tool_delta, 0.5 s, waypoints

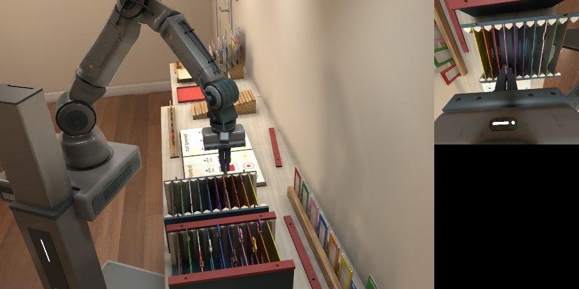R -11 642 935, 0 100 0, -99 0 -12, 2. Base. Camera 847, -3 52 85, 100 5 0

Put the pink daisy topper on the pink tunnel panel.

R502501537500500500498 B500500500
